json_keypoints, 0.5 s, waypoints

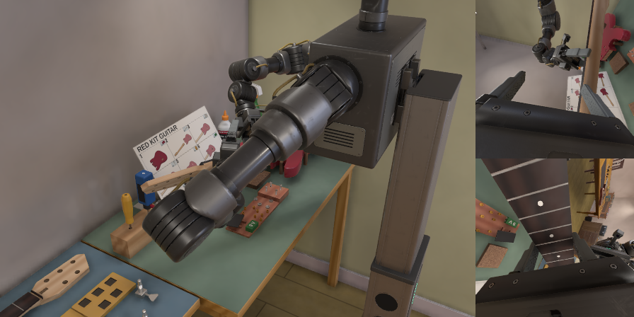R 366 -6 273, -54 59 -61, -56 29 77, 63. L 357 121 364, 40 -91 8, 6 -6 -100, 110. Base. Camera -230 1084 951, 45 -75 -49, -86 -51 -1
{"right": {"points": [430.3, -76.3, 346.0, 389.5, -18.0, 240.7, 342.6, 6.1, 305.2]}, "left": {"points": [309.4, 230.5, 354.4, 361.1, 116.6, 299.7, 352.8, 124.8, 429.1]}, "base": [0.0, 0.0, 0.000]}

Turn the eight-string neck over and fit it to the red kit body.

{"right": {"points": [479.9, -89.3, 366.2, 423.6, 4.1, 304.1, 410.6, 14.9, 375.5]}, "left": {"points": [323.9, 198.4, 347.2, 374.6, 85.5, 307.4, 368.2, 91.8, 407.0]}, "base": [0.0, 0.0, -0.001]}
